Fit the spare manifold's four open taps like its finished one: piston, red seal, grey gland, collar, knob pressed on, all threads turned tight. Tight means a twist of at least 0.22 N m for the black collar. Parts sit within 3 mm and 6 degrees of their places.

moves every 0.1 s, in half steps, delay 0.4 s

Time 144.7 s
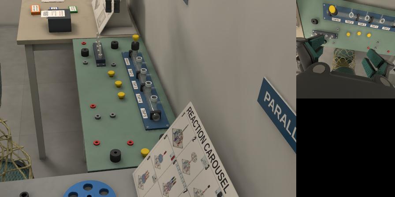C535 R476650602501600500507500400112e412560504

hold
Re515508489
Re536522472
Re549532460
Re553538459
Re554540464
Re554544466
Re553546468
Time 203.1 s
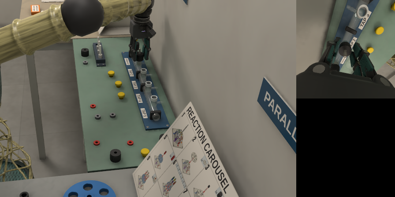C535 R504702604500600500409500459039e462615495

R500500500500396500500
R500500500500394500500e512534493
R498500501500394500500
R500502500500396500500e510530492
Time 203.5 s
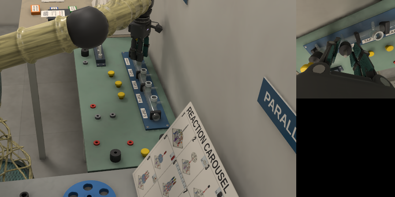C535 R504702604500600500456500410039e465623492

R500500500500396500500e510532494
R500500500500396500500
R500500502500396500500e507526496
R500500500500394500500
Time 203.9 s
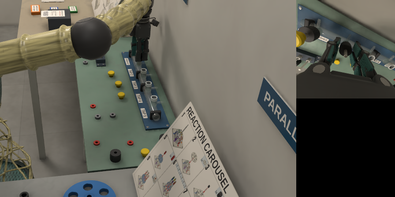C535 R504702604501600500543500410039e468630490

R500500500500396500500e507526498
R498500501500398500500
R500500502500404500500e506522499
R500498500500422500500
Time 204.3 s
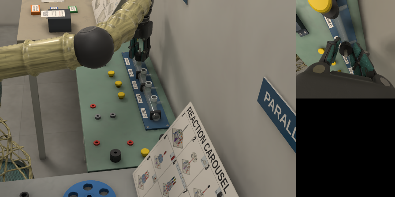C535 R504702604501600500595499468039e470636488

R500500500500452500483e502512499
R500500500500516500500
R500500500500574500500e497486503
R498500500498598500500e497482505
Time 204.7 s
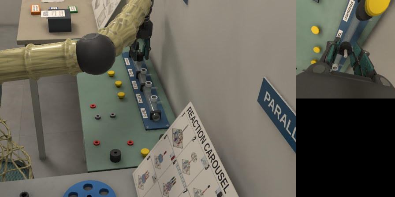C535 R504702604500600500592500540039e471641488

R500500500498602500500e495478505
R500500500500604500500e495476505
R500500500500604500500e493476502
R500500500500604500500e493474504
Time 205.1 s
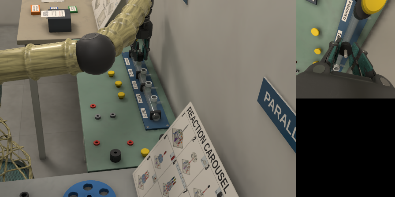C535 R504702604500600500598500518030e471640488

R500500500500606500500e492474506
R500500500500606500500e492472506
R500500500500604500500e492472508
R500500500500604500500e490472506
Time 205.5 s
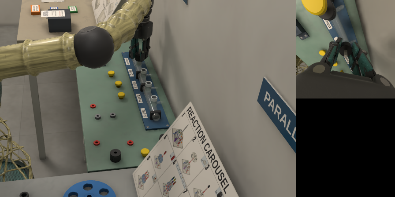C535 R504702604501600500582500443030e470636488

R498500500500606500500e490470508
R498500500500604500500e489468510
R498500500500602500500e489470510
R498500500500590500500
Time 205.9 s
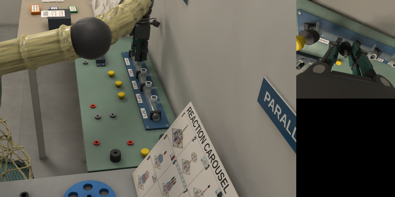C535 R504702604501600500517500401030e468630490

R498500500500568500500e490476508
R500500500500474500500e505512497
hold
hold
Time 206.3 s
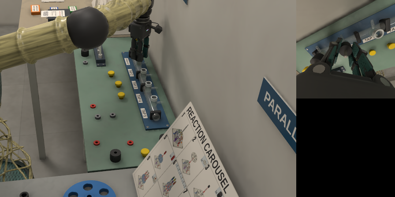C535 R504702604501600500451500413030e465623492

hold
hold
R500500500500512500500
R500500500500522500500
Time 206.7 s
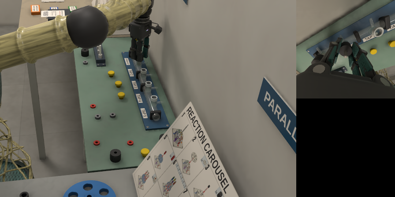C535 R504702604501600500447501416030e465622492

R500500500500518500500
hold
hold
R500500500500502500518
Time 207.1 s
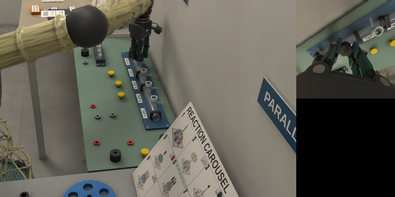C535 R504702604501600500442501418030e465622492

hold
hold
R500498500500502500500
R500496500
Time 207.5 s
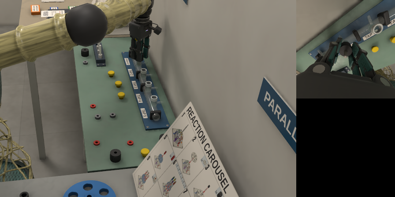C535 R504702604501600500439501421030e465621492

R498486500500496502500e501502496
R496470501500490502500e499498496
R490444498500484500500e492482492
R479424495500480500500e485468486
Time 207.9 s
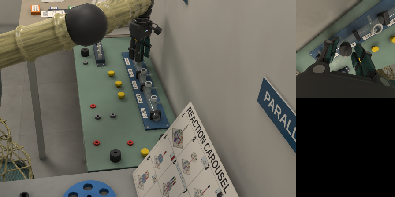C535 R504702604501600500438501422048e465621492

R455428489500480500500e481466475
R436452482500480500500e483472467
R425488478500478502500e487484460
R417524476500478502500e495498462
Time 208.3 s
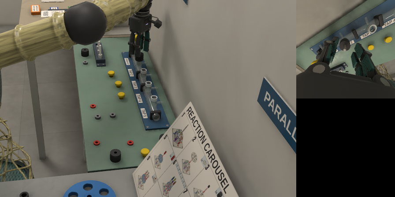C535 R503693603500600500445500417048e464619491

R425558479500480502500e503514470
R438580483500480502500e509526480
R460590488500478502500e516540492
R475588494500480500500e519544497
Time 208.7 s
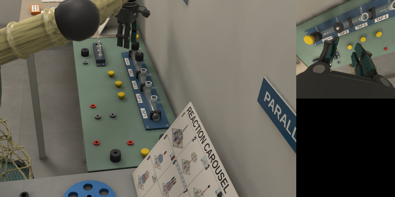C535 R488686599500600500459500409048e460613484

R486566497500484500500
R494542499500488502500
R498520501
R500508502500498500500
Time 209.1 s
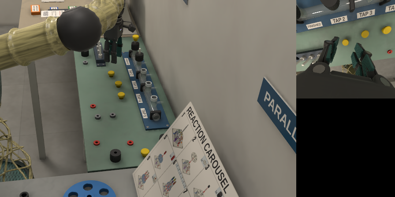C535 R477703596500600500474500403048e462618479

R500502500
hold
hold
hold
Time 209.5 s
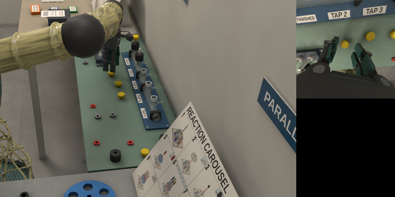C535 R476712596500600499481499402048e464623480

R500512502502502500500
R501524504e506518499
R501532502e508520500
R500532500e507516504
R498522500e504508501
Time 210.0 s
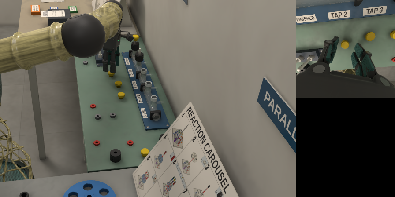C535 R476712596500600500481500402048e464623480

R498512500e502506500
R500504500
hold
R500500502500500500460
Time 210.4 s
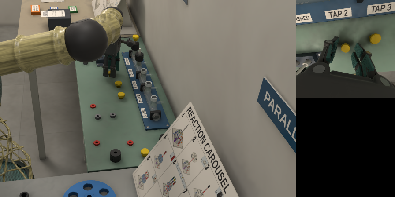C535 R476718596500600500481500402048e466627481

R500500502500500500460
R500500500500500500460
R500500500500500500475
R500500500
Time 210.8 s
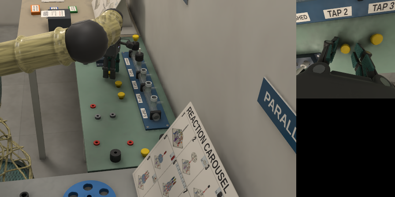C535 R476720596500600500481500402048e466628481

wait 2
R500486500500496500500
R502468500500492500500
R508440502500486498500e492480492
R517420504500480500500e489476493
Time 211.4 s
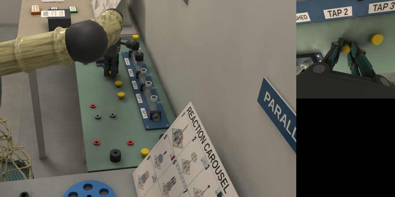C535 R476720596500600500481500402024e466628481

R533410508500480500500e490476500
R546410513500480500500e494482509
R561418519500478500500e497486520
R573430522500478500500e501490531
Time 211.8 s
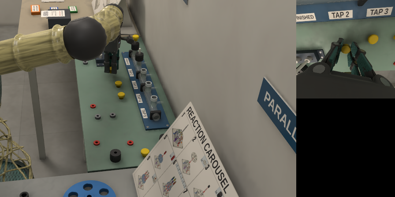C535 R476713596500600501487501401024e465625480

R581446524498480500500e505500538
R579462523500480498500e507508537
R558486516500484498500e507510529
R535504509500488498500e506510516
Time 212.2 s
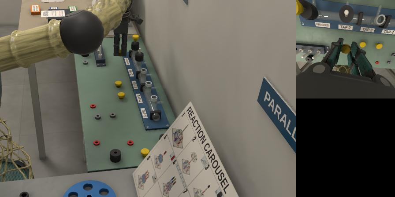C535 R486693599499600501503501400024e463621481

R516510504e504508507
R504510501e502506500
R500506500
R500504500
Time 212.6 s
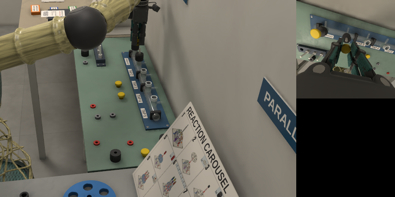C535 R501684603499600501516501401024e465622489

hold
hold
hold
R498504501
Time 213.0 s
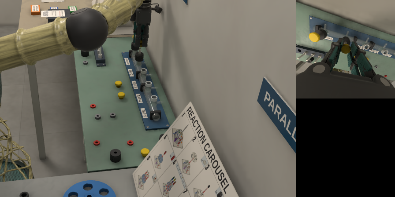C535 R504686604500600501520501402024e465623489

R498510501
R500512500
R500510500
R498508500
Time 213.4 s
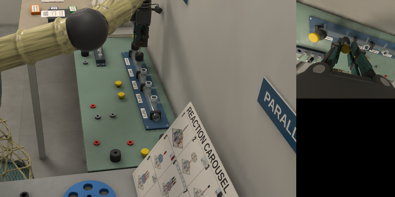C535 R504687604500600501520501402024e465623490

R498506500
R500504500
hold
hold
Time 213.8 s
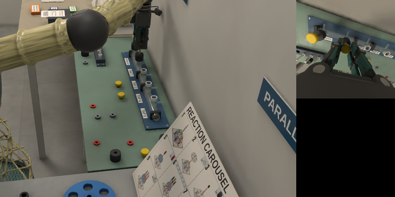C535 R504689604500600501520501402024e466624490

hold
R500504500
R500512502
R500520502e506514501
R500524500e506516499
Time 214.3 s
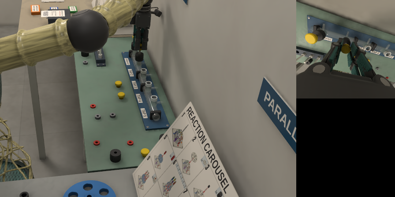C535 R504690604500600501520501402024e466624489

R500532500e506516499
R500538500e506518499
R500540500
R500536500
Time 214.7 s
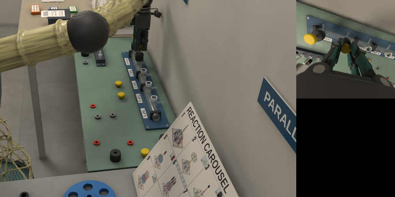C535 R504691604500600501520501402024e466625490

R500518500
R500500500
R498496500
hold
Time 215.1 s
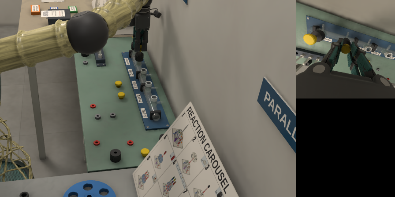C535 R504692604501600501520501402024e466625489

hold
hold
R500500500500500500500
hold
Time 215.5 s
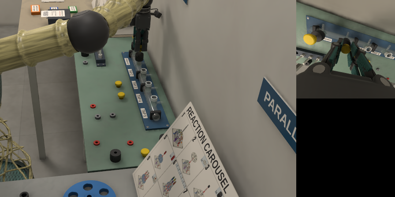C535 R504692604500600501520501402024e466625489

hold
hold
R500500500500500500518
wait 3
R498494501
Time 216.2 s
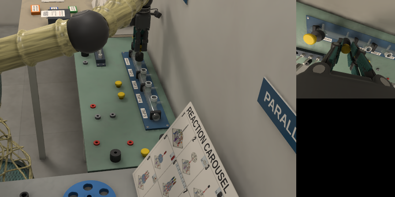C535 R504692604500600501520501402024e466624489

R498480501
R492466508
R473456526e493480521
R454456544e492478533
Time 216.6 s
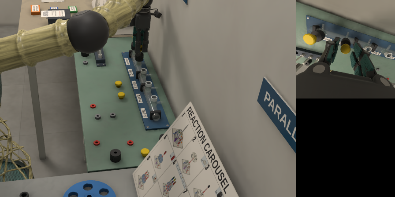C535 R504692604500600501520501402042e466624489

R438468561e491476545
R428480569e491476553
R425492572e492482558
R427502573500500500486e493490560
